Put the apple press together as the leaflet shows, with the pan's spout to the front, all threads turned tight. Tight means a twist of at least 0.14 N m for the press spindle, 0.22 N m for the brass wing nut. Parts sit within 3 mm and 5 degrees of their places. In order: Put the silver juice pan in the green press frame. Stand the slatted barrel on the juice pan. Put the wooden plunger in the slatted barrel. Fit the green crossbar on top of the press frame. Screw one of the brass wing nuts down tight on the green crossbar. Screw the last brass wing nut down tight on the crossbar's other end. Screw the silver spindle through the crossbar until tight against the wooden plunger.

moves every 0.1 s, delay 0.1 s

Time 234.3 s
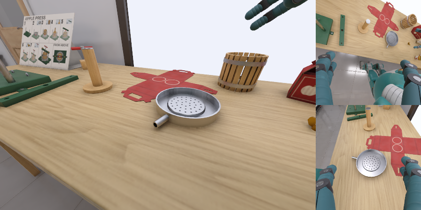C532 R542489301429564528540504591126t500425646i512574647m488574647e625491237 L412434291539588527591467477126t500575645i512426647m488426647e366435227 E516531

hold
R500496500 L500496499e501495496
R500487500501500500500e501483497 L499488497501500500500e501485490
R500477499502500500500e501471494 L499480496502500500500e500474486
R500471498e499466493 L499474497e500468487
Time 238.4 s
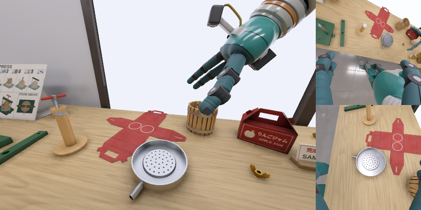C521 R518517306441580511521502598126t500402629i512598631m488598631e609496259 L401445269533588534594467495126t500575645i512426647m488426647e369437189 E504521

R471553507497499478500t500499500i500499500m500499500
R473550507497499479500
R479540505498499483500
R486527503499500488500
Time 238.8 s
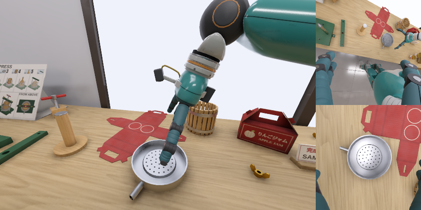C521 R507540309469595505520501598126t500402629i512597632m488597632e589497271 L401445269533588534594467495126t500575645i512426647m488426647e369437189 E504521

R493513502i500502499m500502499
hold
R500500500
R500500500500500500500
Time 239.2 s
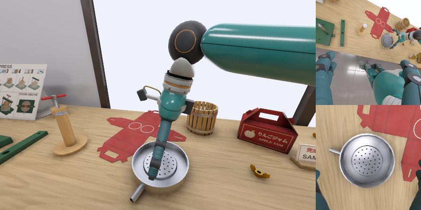C521 R503548310480598504520500598126t500402629i512598632m488598632e581498274 L401445269533588534594467495126t500575645i512426647m488426647e369437189 E504521

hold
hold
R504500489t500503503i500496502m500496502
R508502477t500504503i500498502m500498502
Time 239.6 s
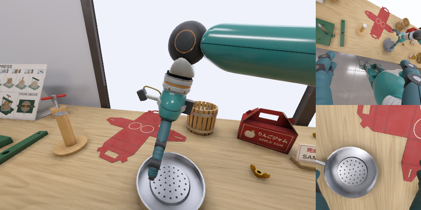C521 R503548309480598504520500598126t500402629i512598631m488598631e582498273 L401445269533588534594466495126t500575645i512426647m488426647e369437189 E504521

R511508469t500503502i500497501m500497501
R512515467
R508523479i500499500m500499500
R502529493
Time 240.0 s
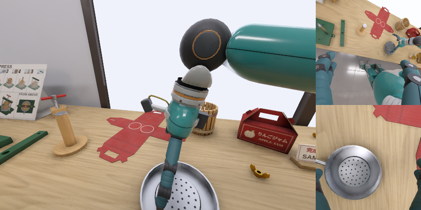C521 R508553297480598505520500598126t500405632i512593634m488593634e590504268 L401445269533588534594466495126t500575645i512426647m488426647e369437189 E504521

R500526500
R500518501
R500510500500501500500
hold
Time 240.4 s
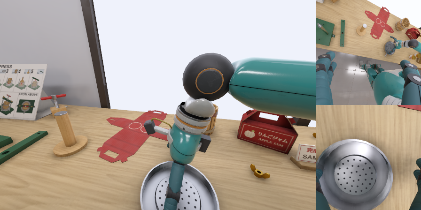C521 R508562296480598504520500598126t500403630i512594634m488594634e589508266 L401445269533588534594466495126t500575645i512426647m488426647e369437189 E504521

hold
Rt500504503
R500501500t500501501i500504498m500504498
R500494500
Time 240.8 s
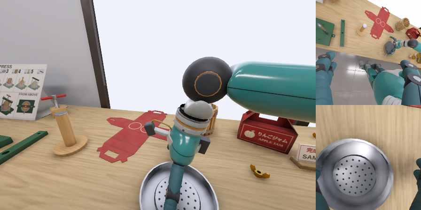C521 R508562296479598503521502598126t500402629i512594633m488594633e589508266 L401445269533588534594466495126t500575645i512426647m488426647e369437189 E504521

R500485500
R500474500t500500499e502485507
R500470500t500499499
R500474500
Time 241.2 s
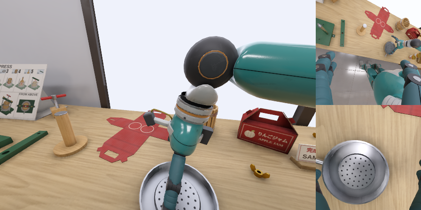C521 R508553296480598504521500598126t500403630i512598631m488598631e590503268 L401445269533588534594466495126t500575645i512426647m488426647e369437189 E504521

R500482500
R500490500
R500497500
hold
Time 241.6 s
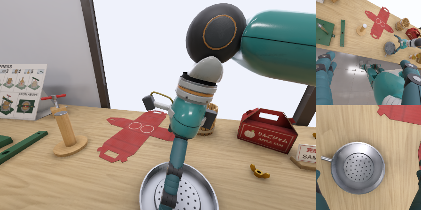C521 R508548296480598504521500598126t500402629i512598631m488598631e590500269 L401445269533588534594466495126t500575645i512426647m488426647e369437189 E504521

hold
R503502491500499500500t500501501i500499501m500499501
R506505482t500505504i500496503m500496503
R508513480t500502502i500499501m500499501
R507520482t500506504i500495503m500495503
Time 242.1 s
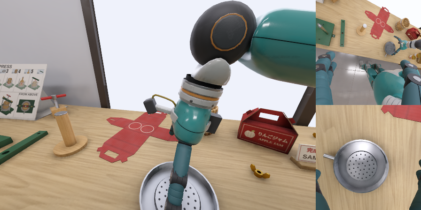C521 R509549292480598504520500598126t500403630i512597632m488597632e592501268 L401445269533588534594466495126t500575645i512426647m488426647e369437189 E504521

R504526489t500501501i500501499m500501499
R501527497t500505503i500497501m500497501
R500523500500499500500t500499500i500501499m500501499
R500515501t500498499i500499500m500499500
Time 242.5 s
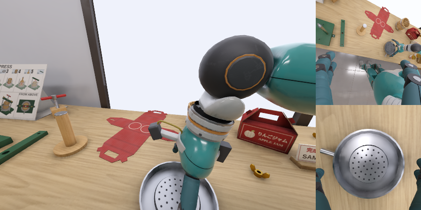C521 R511559287480598504520500598126t500407633i512595634m488595634e594507263 L401445269533588534594466495126t500575645i512426647m488426647e369437189 E504521

R500508500t500497498
hold
Ri500501500m500501500
hold
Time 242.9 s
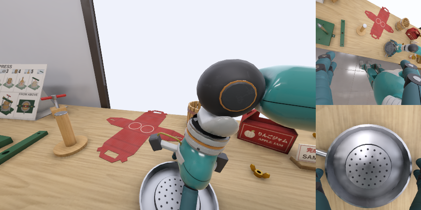C521 R511563287480598504519500598126t500405632i512594634m488594634e594509262 L401445269533588534594466495126t500575645i512426647m488426647e369437189 E504521

Rt500504503i500495503m500495503
Rt500512509i500489508m500489508
Rt500512509i500489507m500489507
Rt500505504
Ri500498501m500498501
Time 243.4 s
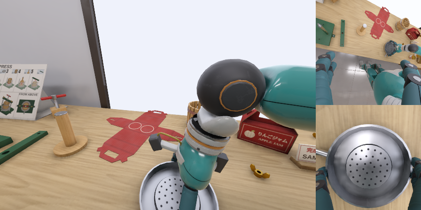C521 R511563287480598504519500598126t500413639i512585640m488586640e594509262 L401445269533588534594466495126t500575645i512426647m488426647e369437189 E504521

Rt500508504i500494503m500493503
Rt500516507i500488505m500488505
Rt500521509i500484507m500484507
R500499500t500521509i500484507m500484507
R500490500t500523509i500482507m500482507
R499478502
R497464507t500522508i500483507m500483507
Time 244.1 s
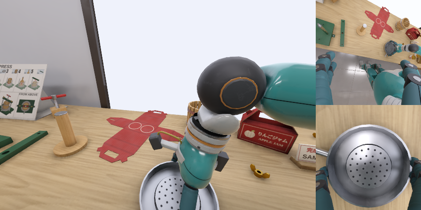C521 R511560287480598504519500598126t500415640i512584641m488584640e594507263 L401445269533588534594466495126t500575645i512426647m488426647e369437189 E504521

R495454512t500521508e494474517
R492452521500501500500e489471520
R489454529e483472520
R488457531500501500500e480473518
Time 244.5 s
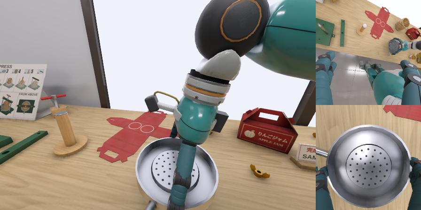C521 R509544293480598505520499598126t500415640i512584641m488584640e592499269 L401445269533588534594467495126t500575645i512426647m488426647e369437189 E504521

R487458532
R487458533
R488458533
R488459532501501500500
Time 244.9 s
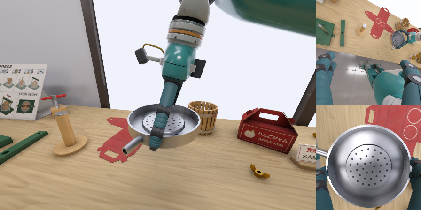C521 R504525307480598504521500598126t500415640i512584641m488584640e582487277 L401445269533588534594467495126t500575645i512426647m488426647e369437189 E504521

R489463529
R492471522
R495480514
R498490507
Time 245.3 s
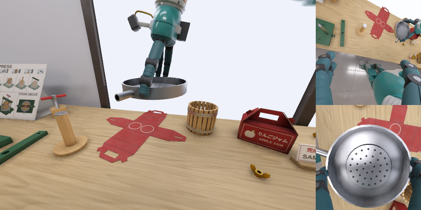C521 R499508320480598505521500598126t500415640i512584641m488584640e571474281 L401445269533588534594467495126t500575645i512426647m488426647e369437189 E504521

hold
R500499500
hold
hold
B500501501
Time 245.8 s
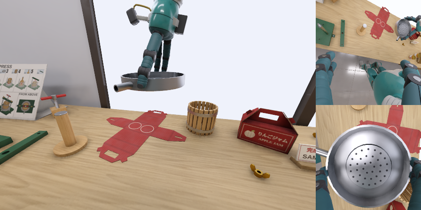C521 R498507321480598505521499598126t500415640i512584641m488584640e570473281 L401445269533588534594466495126t500575645i512426647m488426647e369437189 E504521

R500499500500501500500 B501504502
B501507503
B501510504
R499500500 B502513506
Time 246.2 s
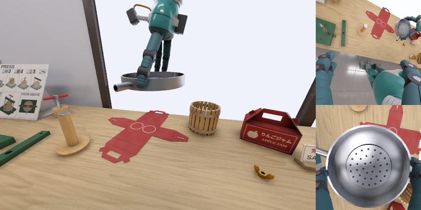C521 R498507321480598505522499597126t500415640i512584641m488584640e571473281 L401445269533588534594467495126t500575645i512426647m488426647e369437189 E504521

B502515507
B502518508
R500499500 B503520509
B503522511
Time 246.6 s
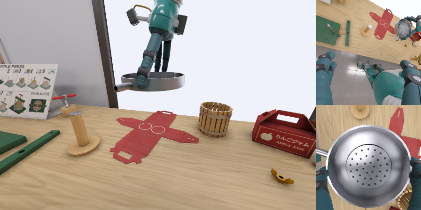C521 R499507322480598505522499598126t500415640i512584641m488584640e570474282 L401445269533588534594467495126t500575645i512426647m488426647e369437189 E504521

Ri500484506 B503525512
B504527512
B504529513
B504531514
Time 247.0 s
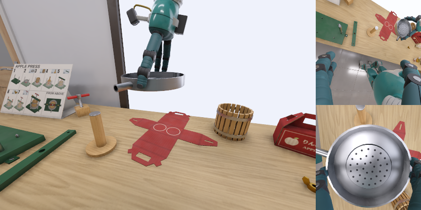C521 R499507322480598505522499597126t500415640i512584640m488584640e572474281 L401445269533588534594467495126t500575645i512426647m488426647e370437189 E504521

B505533515
Rt500522509 B505534516
B504535516
B504537517
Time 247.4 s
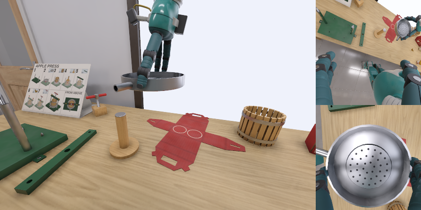C521 R498507322480598505522499598126t500415640i512584640m488584640e570473281 L401445269533588534594467495126t500575645i512426647m488426647e369437189 E504521

B505537517
B505538518
B505538518
Rt500521508m500484507 B505539518
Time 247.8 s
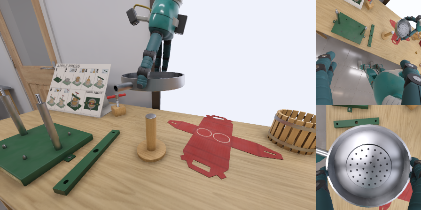C521 R498507322480598505522499598126t500415640i512584640m488584640e573473280 L401445269533588534594466495126t500575645i512426647m488426647e371437189 E504521

B505540518
B505540518
B505539518
B505538518
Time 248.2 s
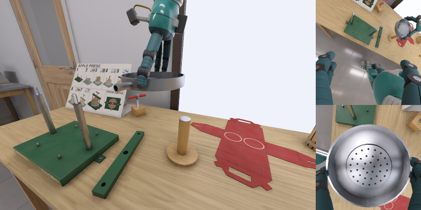C521 R499507322480598505522499598126t500416640i512584640m488584640e573473280 L401445269533588534594466495126t500575645i512426647m488426647e371437189 E504521

B505537517
B505536517
B505535516
B505534516
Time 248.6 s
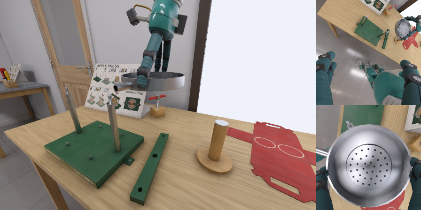C521 R499507322480598505522499597126t500416640i512584640m488584640e573473281 L401445269533588534594466495126t500575645i512426647m488426647e371437189 E504521

B504533515
B504531514
B504529513
B504527513
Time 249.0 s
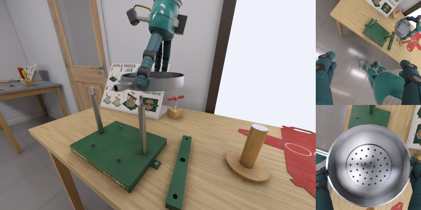C521 R499507322480598505522499597126t500416640i512584640m488584640e571473281 L401445269533588534594466495126t500575645i512426647m488426647e369437189 E504521

B503525512
B503523511
B503521509
B503518508
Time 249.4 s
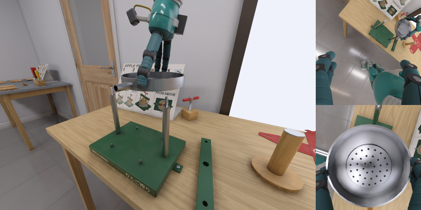C521 R499507322480598505522499597126t500416640i512584640m488584640e571473281 L401445269533588534594466495126t500575645i512426647m488426647e369437189 E504521

B502515507
B501512506
B501510504
B501507503
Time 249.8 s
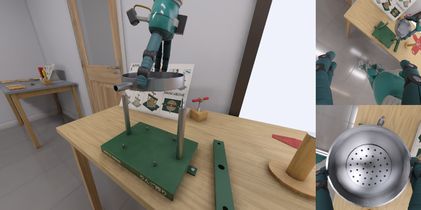C521 R499507322480598505522499597126t500416640i512584640m488584640e571473281 L401445269533588534594466495126t500575645i512426647m488426647e370437189 E504521

B501504502
hold
hold
hold
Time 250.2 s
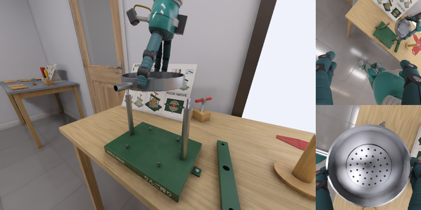C521 R499507322480598505522499597126t500416640i512584640m488584640e570473281 L401445269533588534594466495126t500575645i512426647m488426647e369437189 E504521

hold
hold
hold
hold
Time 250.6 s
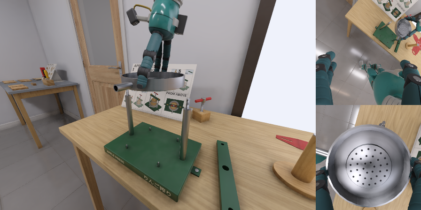C521 R499507322480598505522499597126t500416640i512584640m488584640e571473281 L401445269533588534594466495126t500575645i512426647m488426647e369437189 E504521

R500501500
R499511502500499500500
R498523504499498501500
R498536503
R500545501
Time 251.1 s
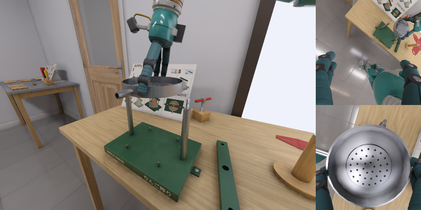C521 R498514323479598504521500598126t500416640i512584640m488584640e570479281 L401445269533588534594466495126t500575645i512426647m488426647e369437189 E504521

R500548500
R500548500
R500548500
R500547500
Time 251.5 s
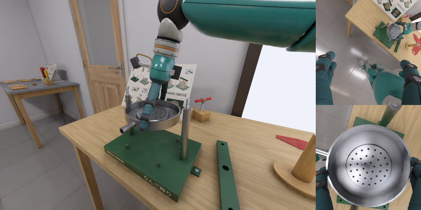C521 R498536323479598504520500598126t500416640i512584640m488584640e571491278 L401445269533588534594466495126t500575645i512426647m488426647e369437189 E504521

R500538500
R500526500e499510497
R500514500e500503499
Ri500483507m500482507
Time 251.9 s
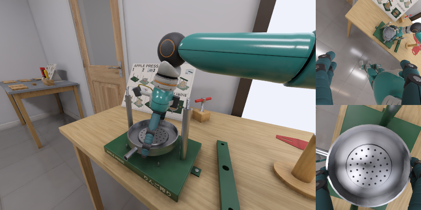C521 R498551323479598504521500598126t500416640i512584640m488584640e570497276 L401445269533588534594466495126t500575645i512426647m488426647e369437189 E504521

hold
hold
hold
R501503500
R501507500500501500500
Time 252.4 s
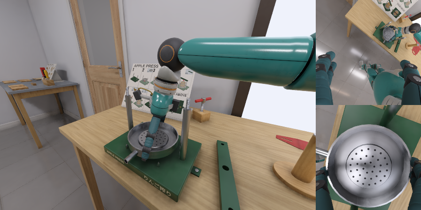C521 R498552323479598504521500598126t500416640i512584640m488584640e570497276 L401445269533588534594466495126t500575645i512426647m488426647e369437189 E504521

R500508499
R499507500
R500507500
R500505500
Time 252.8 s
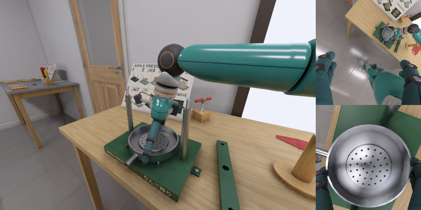C521 R498556323479598504522500598126t500416640i512584640m488584640e570499276 L401445269533588534594466495126t500575645i512426647m488426647e369437189 E504521

R500502500
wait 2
R500501500t500510505i500491504m500491504
Rt500501500i500500501m500500501
Rt500499499i500502499m500501499
Rt500498498i500502498m500502498
Rt500497497i500503497m500503497
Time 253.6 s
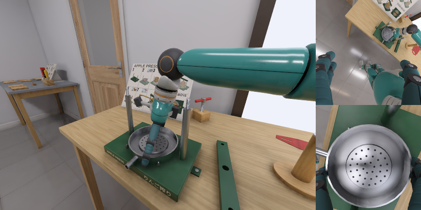C521 R498557323479598505521500598126t500414638i512586640m488586640e570499276 L401445269533588534594466495126t500575645i512426647m488426647e369437189 E504521

Rt500497498
hold
Rt500498499i500502499m500502499
Rt500498499
hold
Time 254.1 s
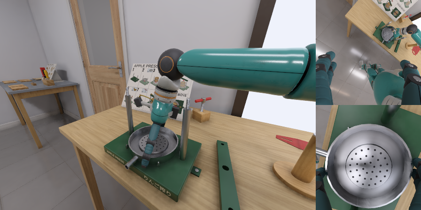C521 R498557323479598504522500598126t500409635i512590637m488590636e570499276 L401445269533588534594466495126t500575645i512426647m488426647e369437189 E504521

Ri500501499
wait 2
R500488500
R500475500
R500463500
R500458499
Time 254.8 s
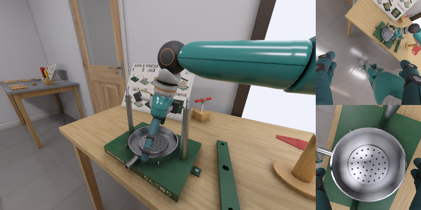C521 R498550323479598504521500598126t500409635i512591636m488590636e571495277 L401445269533588534594466495126t500575645i512426647m488426647e369437189 E504521

R500455500
R500454500
R500454499
R500454500e499472506
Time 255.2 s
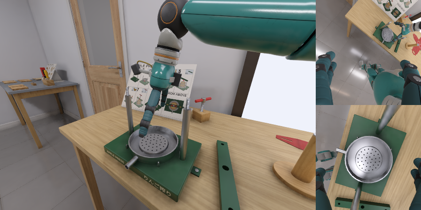C521 R498532323479598505521500598126t500409635i512591636m488590636e571488279 L401445269533588534594466495126t500575645i512426647m488426647e369437189 E504521

R500453500
R500453500
R500454500
R501452499500501500500
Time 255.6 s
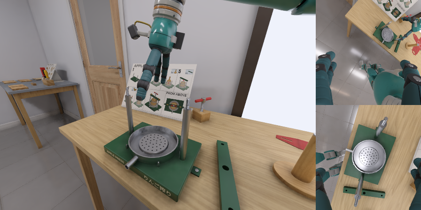C521 R498509323479598504521500598126t500409635i512591636m488590636e569473282 L401445269533588534594466495126t500575645i512426647m488426647e369437189 E504521

R506448498500502500500e500465500
R513445497500504500500e508458497
R523447495501507501500e519456493
R532455493500510501500e529463489
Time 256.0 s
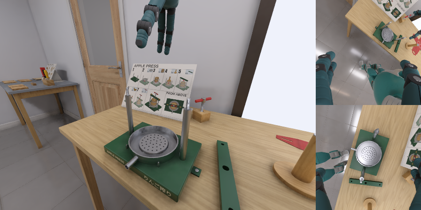C521 R502485322479598506526500597126t500409635i512591636m488590636e573456280 L401445269533588534594466495126t500575645i512426647m488426647e369437189 E504521

R541462491500513502500e538469485
R549471490500515502500e544479482
R554479489501516502500
R556485488501517502500
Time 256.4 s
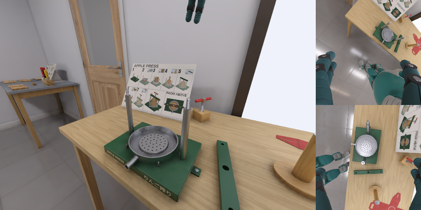C521 R521470318478597511545500589126t500409635i512591636m488590636e592446273 L401445269533588534594466495126t500575645i512426647m488426647e369437189 E504521

R557490487501517502500
R557493487501517502500
R557495488501518502500
R557496488501518501500
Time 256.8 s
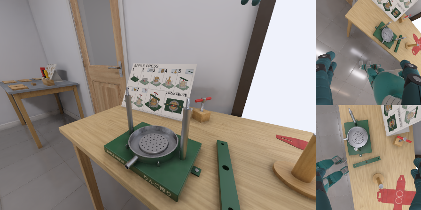C521 R543466313479596519565500576126t500409635i512591636m488590636e607447263 L401445269533588534594466495126t500575645i512426647m488426647e369437189 E504521

R557497488501517501500e535498460
R557499488502517501500
R558500487502518501500
R558503487502518501500
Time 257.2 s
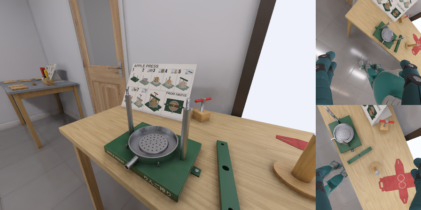C521 R572465307483595528585499553126t500409635i512591636m488590636e626447240 L401445269533588534594466495126t500575645i512426647m488426647e369437189 E504521

R557504488502518501500
R557505488502518501500
R557507488502518501500
R556509488502517500500
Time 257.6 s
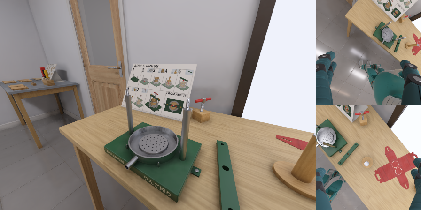C521 R598467302490593534596500527126t500409635i512591636m488590636e634446220 L401445269533588534594466495126t500575645i512426647m488426647e369437189 E504521

R557511488502517500500
R556513488502517500500
R555515488502517500500
R555517488502518499500
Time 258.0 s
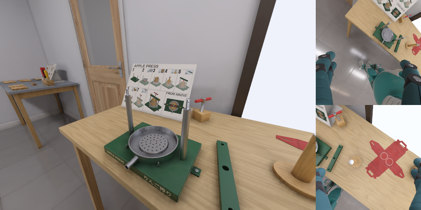C521 R623472296499592539600500501126t500409635i512591636m488590636e635442202 L401445269533588534594466495126t500575645i512426647m488426647e369437189 E504521

R554519489502517499500
R554520489503517499500
R553522489503516499500
R552524489502516499500
